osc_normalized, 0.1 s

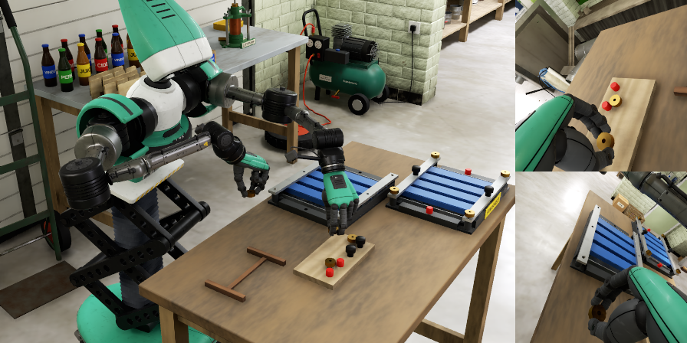R 433 -104 111, 0 1 -100, 43 90 1, 16, tips 15 31 124, 24 61 125, 7 64 125, -10 43 56, -22 42 51. L 671 -113 68, 1 0 -100, -65 76 0, 18, tips 15 -31 124, 24 -63 125, 7 -64 125, -10 -40 60, -21 -40 54. Base. Camera 1131 -1456 940, -40 80 -45, 90 44 0

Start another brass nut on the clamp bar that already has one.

[0.000, 0.000, 0.000, 0.000, 0.000, 0.000, 0.99, 0.000, 0.000, 0.000, 0.000, 0.000, 0.000, 0.000, 0.000, 0.000, 0.000, 0.000, 0.000, 0.000, 0.000, 0.000, -0.040, 0.104, 0.034, 0.000, -0.002, 0.106, 0.94, 0.001, -0.014, -0.008, -0.004, 0.009, -0.001, 0.000, 0.000, 0.000, 0.001, -0.006, -0.011, -0.001, -0.003, -0.006, 0.000, 0.000, 0.000]
